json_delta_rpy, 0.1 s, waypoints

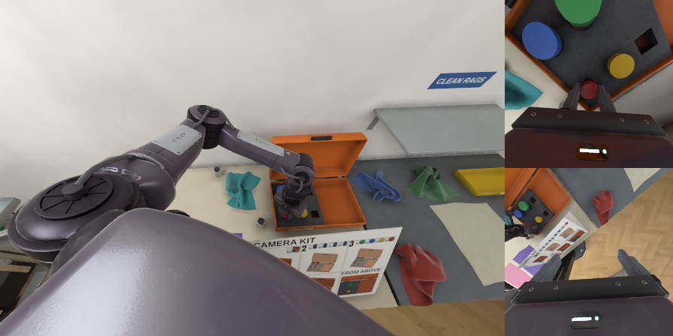R 379 -345 537, 0 0 -100, 0 -100 0, 110. L 402 52 63, 1 -1 -100, -17 -99 1, 33. Base. Head 32 54. Camera 116 36 734, 49 31 -81, 52 -85 0

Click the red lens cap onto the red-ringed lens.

{"right": {"position": {"x": 0.7, "y": 1.1, "z": 0.1}, "rotation": {"roll": -0.1, "pitch": 0.0, "yaw": 0.0}}, "left": {"position": {"x": 1.6, "y": 1.6, "z": -4.3}, "rotation": {"roll": 0.5, "pitch": 0.2, "yaw": 0.2}, "grip": 0.18}, "base": {"forward": 0.2, "left": 0.1, "turn_left": 0.0}, "head": {"pan": -1.0, "tilt": -0.3}}
